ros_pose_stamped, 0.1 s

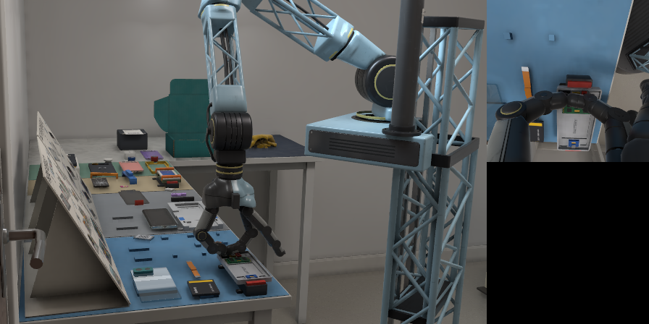R 223 505 839, 0 0 -100, -67 -74 0, 0, tips 0 -12 158, 30 119 161, 0 7 161, -30 116 163. Base. Camera -504 1652 1336, 50 -84 -21, -85 -52 3
pose: {position: {x: 0.2225, y: 0.5052, z: 0.8387}, orientation: {x: -0.934, y: 0.358, z: -0.001, w: 0.002}}
gripper: {position: 0.0000}
thumb: {thumb_x: 0.0000, thumb_y: -0.0122, thumb_z: 0.1581}
index: {index_x: 0.0303, index_y: 0.1191, index_z: 0.1610}
middle: {middle_x: 0.0000, middle_y: 0.0072, middle_z: 0.1606}
ring: {ring_x: -0.0303, ring_y: 0.1164, ring_z: 0.1635}
base: {forward: 0.0000, left: 0.0000, turn_left: 0.000}

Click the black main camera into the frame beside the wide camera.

pose: {position: {x: 0.2226, y: 0.5057, z: 0.8328}, orientation: {x: -0.934, y: 0.358, z: -0.001, w: 0.002}}
gripper: {position: 0.0002}
thumb: {thumb_x: 0.0000, thumb_y: -0.0110, thumb_z: 0.1571}
index: {index_x: 0.0303, index_y: 0.1151, index_z: 0.1640}
middle: {middle_x: 0.0000, middle_y: 0.0033, middle_z: 0.1589}
ring: {ring_x: -0.0303, ring_y: 0.1119, ring_z: 0.1669}
